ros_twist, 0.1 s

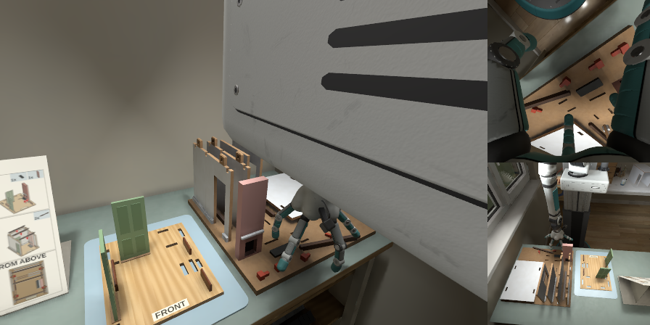R 381 -103 100, 0 0 -100, 100 5 0, 140, tips 0 -75 147, 112 -36 130, 46 64 147, -46 64 147, -113 -37 129. Base. Camera 58 258 469, 82 -45 -36, -46 -89 5

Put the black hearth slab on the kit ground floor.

twist: {linear: {x: 0.105, y: -0.038, z: -0.036}, angular: {x: -0.02, y: 0.00, z: -0.12}}
gripper: {position: 0.125}
thumb: {thumb_x: 0.000, thumb_y: 0.013, thumb_z: -0.005}
index: {index_x: 0.000, index_y: 0.000, index_z: 0.000}
middle: {middle_x: -0.020, middle_y: -0.027, middle_z: -0.005}
ring: {ring_x: 0.020, ring_y: -0.027, ring_z: -0.005}
little: {little_x: 0.000, little_y: 0.000, little_z: 0.000}
cmd_vel: {linear: {x: 0.000, y: 0.000}, angular: {z: 0.00}}
